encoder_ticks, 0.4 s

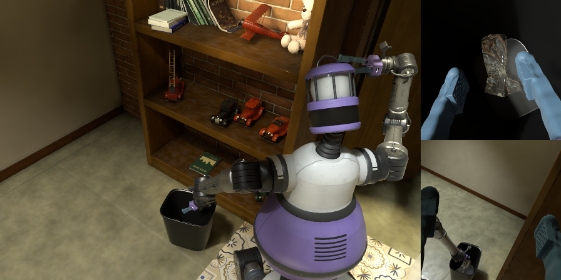R joints 78 37 -4 120 -76 78 18, 334 -153 1210, 31 95 -7, 95 -31 -2, 100. L joints 39 23 -98 34 -161 38 119, 509 429 288, 40 45 -80, 74 -67 -1, 52. Torso joints 22. Camera -708 502 1738, 77 -12 -62, -14 -99 2
2939,2464,1999,3419,1185,2931,2258,100,2491,2315,938,2437,211,2481,3399,52,22

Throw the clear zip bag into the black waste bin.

2936,2465,2000,3421,1185,2930,2258,100,2519,2360,900,2532,222,2525,3425,95,22
